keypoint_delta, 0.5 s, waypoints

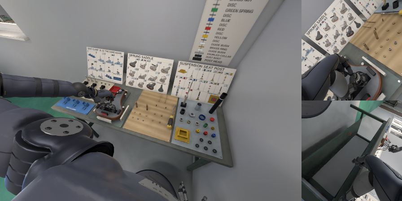R 233 746 -11, 52 30 80, -86 22 47, 96, tips 15 -12 123, 21 106 124, 4 106 125, -13 107 122, -28 104 102. L -276 525 434, -1 100 -1, -57 -1 -82, 0, tips 17 -36 107, 18 -57 108, 7 -43 74, -10 -40 66, -21 -40 59. Head 32 49. Camera 1448, 0 75 66, 100 0 0

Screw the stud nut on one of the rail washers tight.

R501501500499498501498499500t500500500r500500500 L499500502505500493497500507t502494496i502508495m500500497r500500497l501500497
